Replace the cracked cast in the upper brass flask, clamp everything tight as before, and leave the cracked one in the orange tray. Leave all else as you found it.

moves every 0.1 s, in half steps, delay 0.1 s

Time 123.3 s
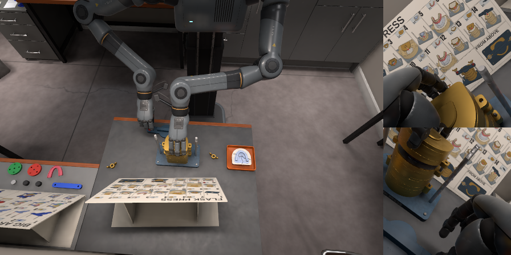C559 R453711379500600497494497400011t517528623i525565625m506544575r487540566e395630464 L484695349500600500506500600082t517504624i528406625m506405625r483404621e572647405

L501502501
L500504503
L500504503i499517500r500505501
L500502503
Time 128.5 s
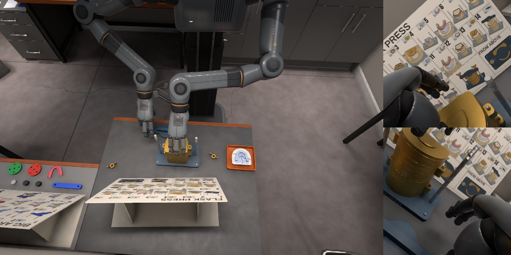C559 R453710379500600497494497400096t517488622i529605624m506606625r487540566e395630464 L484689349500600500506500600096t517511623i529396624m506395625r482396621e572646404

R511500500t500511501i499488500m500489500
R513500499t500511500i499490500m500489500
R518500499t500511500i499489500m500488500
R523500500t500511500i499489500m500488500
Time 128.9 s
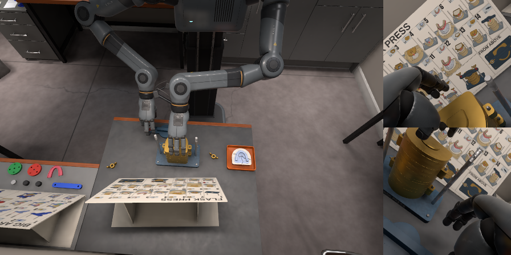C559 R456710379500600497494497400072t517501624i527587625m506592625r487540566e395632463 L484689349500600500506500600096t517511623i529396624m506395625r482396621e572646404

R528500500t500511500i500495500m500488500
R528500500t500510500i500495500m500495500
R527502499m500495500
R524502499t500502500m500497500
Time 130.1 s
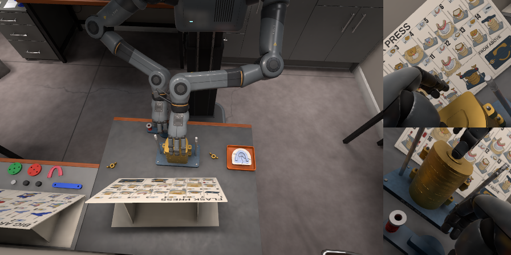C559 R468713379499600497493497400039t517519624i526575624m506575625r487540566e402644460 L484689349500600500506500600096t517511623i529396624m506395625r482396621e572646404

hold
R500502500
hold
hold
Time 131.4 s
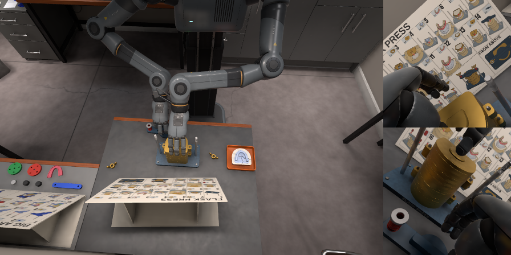C559 R469715379500600497494497400041t517519624i526575624m506575625r487540566e402645460 L484689349500600500506500600096t517511623i529396624m506395625r482396621e572646404

R503518500500506500500t500505500i500496500m500495500e507510496
R503528500500504500500t500504500i500496500m500495500
R501530501t500504500i500496500m500495500
R500524500t500504500i500496500m500495500
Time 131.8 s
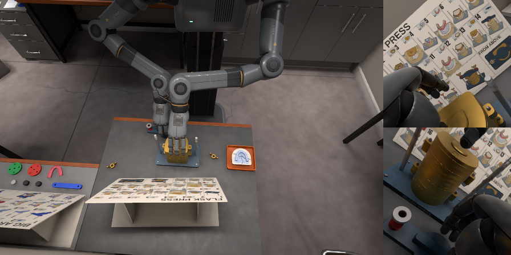C559 R469718379500600498489498401030t517524624i526571624m506569625r487540566e404647459 L484689349500600500506500600096t517511623i529396624m506395625r482396621e572646404

R500514500t500504500i500496500m500495500
Rt500504500i500496500m500495500
Rt500505500i500496500m500494500
Rt500505500i500496500m500494500
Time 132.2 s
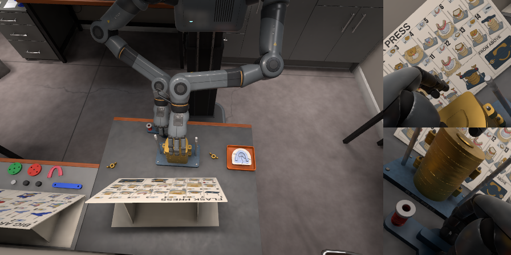C559 R469722378500600498489498401020t517529624i525566624m506563625r487540566e405649460 L484689349500600500506500600096t517511623i529396624m506395625r482396621e572646404

Rt500505500i500496500m500494500
Rt500500499i500496500m500497500
Rt500499499i500496500m500499499
Ri500495500m500500499
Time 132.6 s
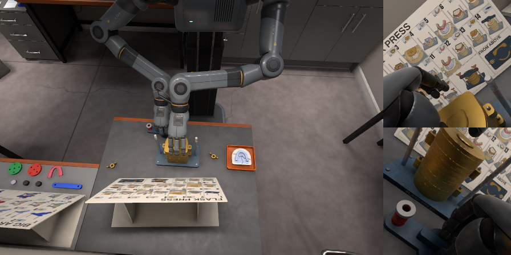C559 R469722379500600498489498401012t517531624i525561625m506559626r487540566e405649460 L484689349500600500506500600096t517511623i529396624m506395625r482396621e572646404

Ri500495500
Rt500501500i500500499m500498499
Rt501511497i500496498m500493497r500500499
Rt502521493i499491496m500489495r500500497
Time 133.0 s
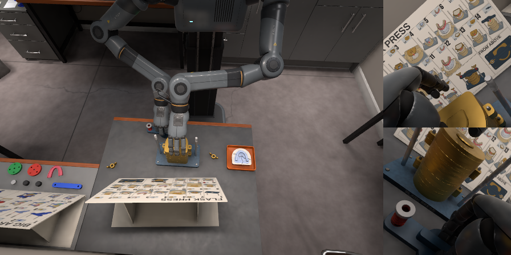C559 R469722378500600498489498401012t517530623i524558625m506559625r487540566e405649460 L484689349500600500506500600096t517511623i529396624m506395625r482396621e572646404

Rt503527490i499487495m500487494
Rr500500497
Rm500487494r500500497
hold
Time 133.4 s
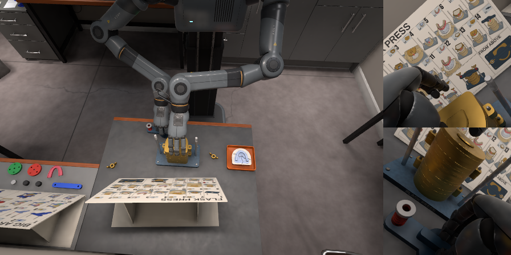C559 R469722378500600498489498401008t517533623i524558624m506558624r487540563e405649460 L484689349500600500506500600096t517511623i529396624m506395625r482396621e572646404

Rr500500497
Rr500500497
hold
hold
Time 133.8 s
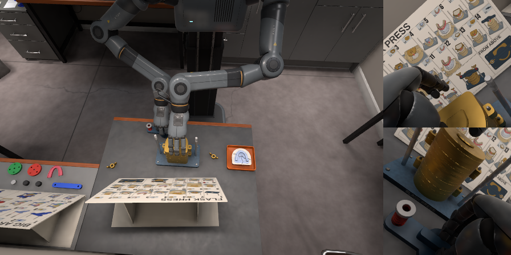C559 R469722378500600498489498401008t517533623i524558624m506558625r487540560e405649460 L484689349500600500506500600096t517511623i529396624m506395625r482396621e572646404

Rr500501498 Lm500507500r500501500
Lt500501500m500532494r502519500
Lt500502500i500499500m500554473r504550486
Rm500487493r500502499 Lm500551456r504559461
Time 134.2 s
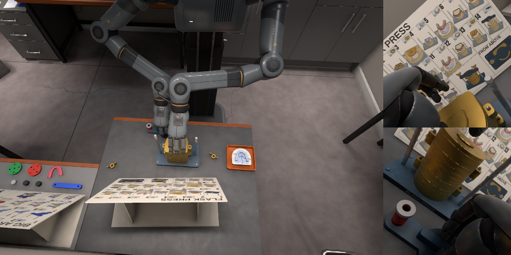C559 R469722378500600498489498401008t517533623i524558624m506557625r487541557e405649460 L484689349500600500506500600089t517511622i529396624m506415622r483407622e572646404

Lm500529461r503543449
Lm500509478r501517460
Lm500503492
Lm500501495r500500493
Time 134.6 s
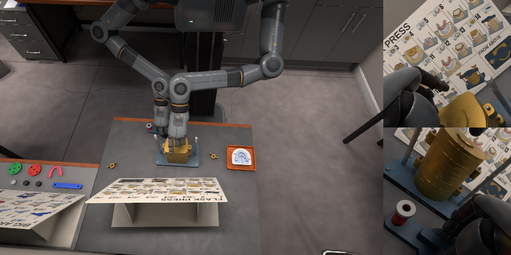C559 R469722378500600498489498401008t517533623i524558624m506557624r486543556e405649460 L484689349500600500506500600070t517512622i529396624m506456579r487460569e572646404

Lm500500496
hold
hold
hold
R500490500499502501500 L508498500500504500500t500491502i500503501
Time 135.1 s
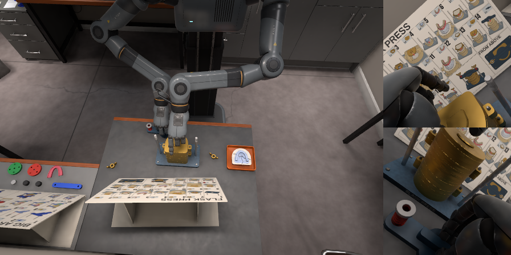C559 R469722378500600498489498401008t517533623i524558624m506557624r486543556e405649460 L484689349500600500506500600070t517512622i529396624m506456575r487460567e572646404

R500478500 L520494500500508500500t500485502i499508501
R503456497 L534490498500510500500t500482502i499511501
R504436496 L542490498500514500500t500487501i499511500
R506416492e483472483 L552490499500518500500t500489500i499509499
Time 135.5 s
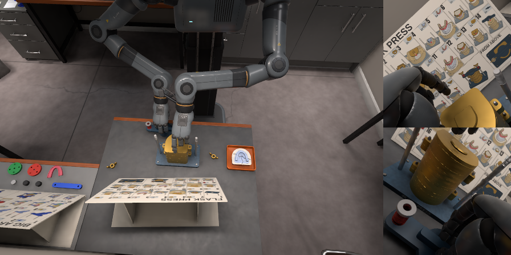C559 R469716378500600497489497401008t517533623i524558624m506557624r486543556e404648460 L489688348500600500512500599049t517497624i528406626m506456575r487460566e577646404

R507408487e483470477 L558492499500522500500t500487500i499509500
R507406485e486472474 L562504498500524500500t500488500i499510500e573488509
R507408485e489474474 L564518497500524500500t500490500i499512500
R509408486e492476472 L561530496500522500500t500499500i499511500
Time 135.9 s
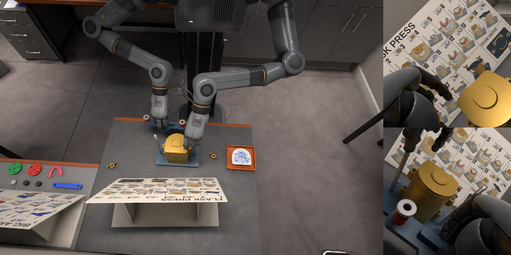C559 R470698375500600497489497401008t517533623i524558624m506557624r486543556e401642456 L502688348500600499528500596030t517483624i527418625m506456575r487460566e592645406

R509408486e492476469 L554540498501520501500t500501500i499505500
R512412480500498500500e498480463 L547550499501518499500t500500499i500504500
R513414470e503486455 L542554498501516499500t500501500
R523430455500498500500e518500441 L540556498500514500500t500496499i499507499m500500499
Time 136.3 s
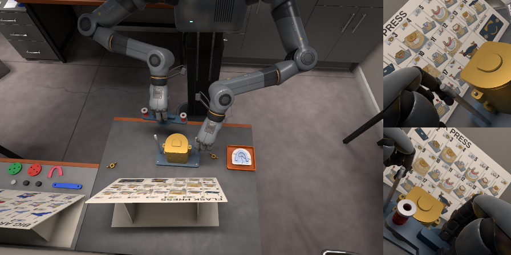C559 R472679371500600497489497401008t517533623i524558624m506557624r486543556e400637450 L513697347501600500542500591024t517482624i526426625m506456575r487460566e603644410

R532448438500496500500e531510428 L540560498500512500500t500498500i500501500m500500499
R539468426e541514424 L537558498500512500500m500500501
R541484424499496501500e545514428 L531552498501512501500m500500501
R535492435499496501500e539508442 L525546497499510501500i500499500
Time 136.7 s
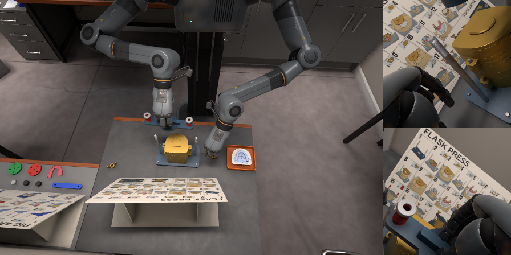C559 R479670357500600498491498400008t517533623i524558624m506557624r486543556e405639435 L521710347501600500551499586021t517480623i526429625m506456575r487460566e609645414

R526498452e530506457 L520540500499506501500
R516504470e519506476 L511530503500504500500
R507512487499498499500e510506493 L506522503
R501506496e503502500 L501510501
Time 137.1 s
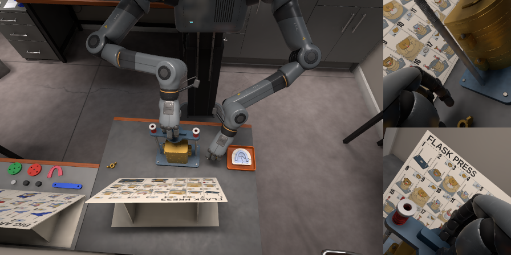C559 R484672348500600498493498400008t517533623i524558624m506557624r486543556e413641425 L525718346500600500555500583021t517480624i526428625m506456575r487460566e610646417

hold
hold
hold
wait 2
R500494503 L500498503
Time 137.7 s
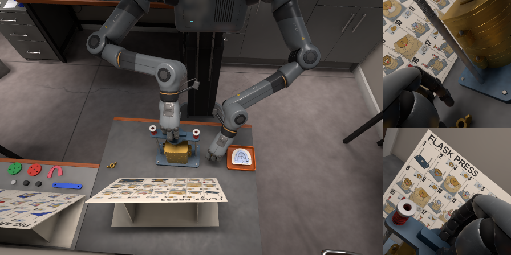C559 R484673347500600497493497400008t517533623i524558624m506557624r486543556e413641426 L525719346500600500555500583021t517480624i526428625m506456575r487460566e610647417

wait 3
R503496503501498501500
R504496504501496501500
R504498504501496501500
R501502504500496500500
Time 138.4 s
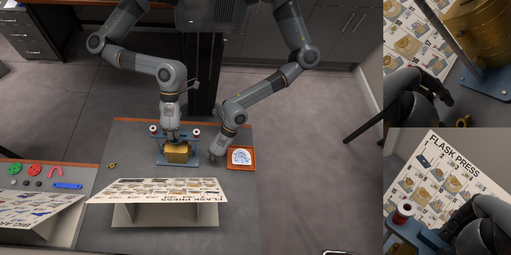C559 R485673347500600498495498400008t517533623i524558624m506557624r486543556e413641425 L525719347500600500555500583021t517480624i526428625m506456575r487460566e610647417

R500506503
R500506503
R501504501
R501504501
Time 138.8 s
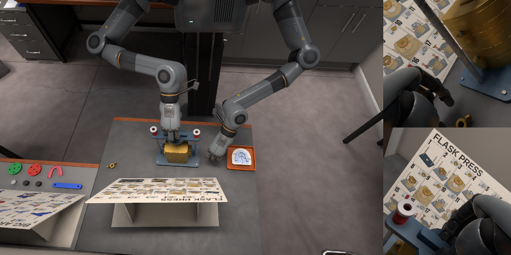C559 R485675348500600498497498400008t517533623i524558624m506557624r486543556e413641426 L525719347500600500555500583021t517480624i526428625m506456575r487460566e610647417

hold
hold
hold
R501496501
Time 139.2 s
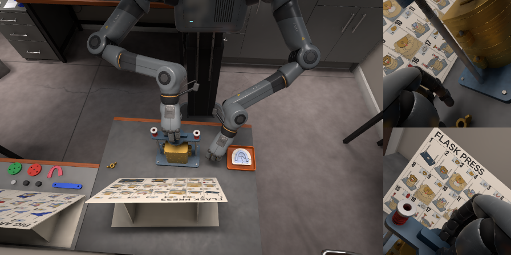C559 R485676348500600498497498400008t517533623i524558624m506557624r486543556e413642427 L525719347500600500555500583021t517480624i526428625m506456575r487460566e610647417

R500500500
R500502500
R500502503
R500500503
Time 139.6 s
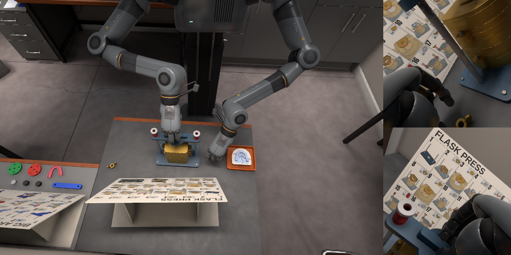C559 R485678348500600498497498400008t517533623i524558624m506557624r486543556e413642427 L525719347500600500555500583021t517480624i526428625m506456575r487460566e610647417

hold
hold
hold
R501498501
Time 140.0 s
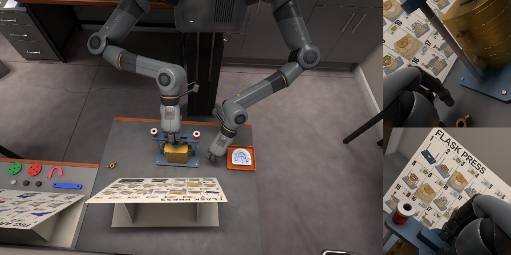C559 R485678348500600498497498400008t517533623i524558624m506557624r486543556e413642427 L525719347500600500555500583021t517480624i526428625m506456575r487460566e610647417

R500502503
R500504503
R500504503
R501504501
